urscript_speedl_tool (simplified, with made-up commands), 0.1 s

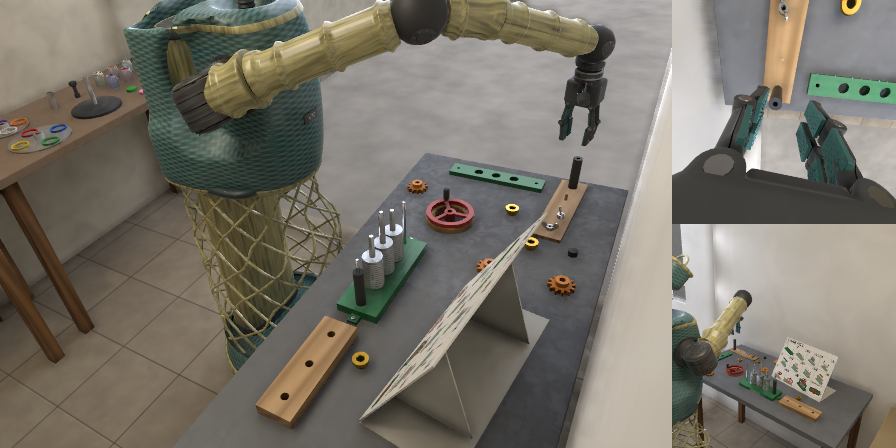R 561 681 1243, 0 100 0, -75 0 66, 46. Base. Camera 862, -6 59 81, 100 10 0

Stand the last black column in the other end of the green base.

speedl(in_tool([-0.040, -0.010, 0.048, 0.00, 0.00, 0.00]), a=5)
rq_move(150)
set_base([0.000, 0.000, 0.00])
